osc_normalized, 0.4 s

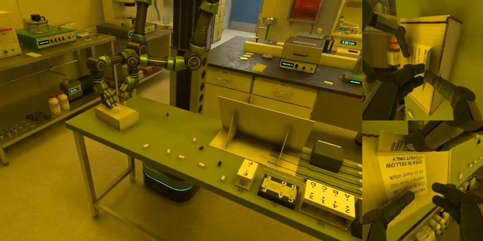R 527 -123 947, 6 64 -77, 7 77 64, 28, tips 0 -22 145, 12 23 147, -12 23 146. L 445 -115 956, 68 -7 -73, -72 8 -69, 0, tips 0 9 144, 12 -3 146, -12 -3 146. Base. Camera 1369 829 1608, -74 -43 -52, -53 85 4

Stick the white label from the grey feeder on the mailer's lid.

[0.000, 0.000, 0.000, 0.000, 0.000, 0.000, 0.35, 0.000, -0.012, 0.001, 0.000, 0.000, 0.000, 0.000, 0.000, 0.000, 0.016, -0.005, 0.051, -0.017, -0.046, -0.001, 1.00, 0.000, 0.000, 0.000, 0.000, 0.000, 0.000, 0.000, 0.000, 0.000, 0.000, 0.000, 0.000]
